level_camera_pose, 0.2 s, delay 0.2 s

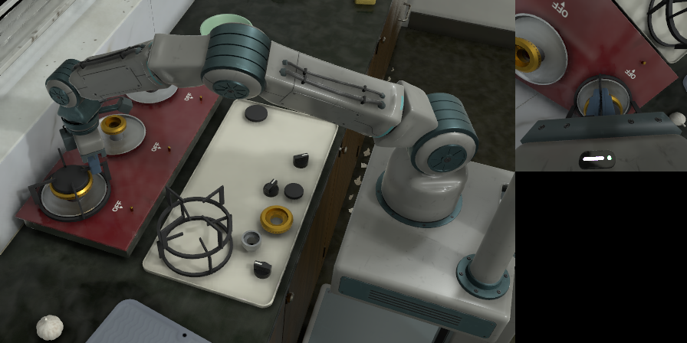R -330 942 868, 0 100 1, 44 1 -90, 3. Camera 1067, 1 74 67, 100 -1 0
R418735467500600501544501410003

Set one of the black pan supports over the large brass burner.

R418736467500600501544501410015
